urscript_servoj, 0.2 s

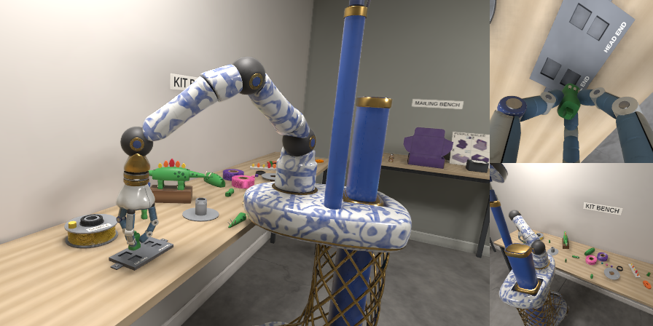R joints -63 51 -25 83 24 50 -134, 439 396 70, 3 1 -100, -96 26 -3, 18, tips 0 -19 146, 15 8 146, -14 7 146. Torso joints 589. Base. Camera 30 1058 434, 19 -96 -20, -98 -21 6
servoj([-1.1003, 0.8861, -0.4411, 1.4558, 0.4205, 0.8660, -2.3382])
rq_move(222)
set_thumb([0.000, -0.019, 0.146])
set_index([0.015, 0.008, 0.146])
set_middle([-0.014, 0.007, 0.146])
set_torso([0.589])
set_base([0.000, 0.000, 0.0000])

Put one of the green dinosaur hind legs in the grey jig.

servoj([-1.1016, 0.8875, -0.4411, 1.4629, 0.4201, 0.8546, -2.3386])
rq_move(249)
set_thumb([0.000, -0.004, 0.139])
set_index([-0.003, -0.003, 0.135])
set_middle([0.004, -0.004, 0.135])
